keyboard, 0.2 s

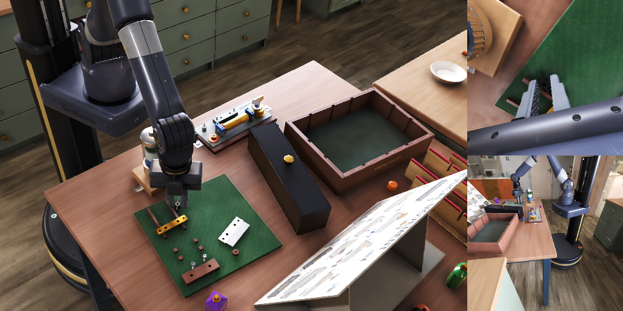R -84 876 695, 0 100 1, 100 0 -3, 19. Base. Camera 1745, 4 72 70, 100 -5 0

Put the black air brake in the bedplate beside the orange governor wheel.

> x11
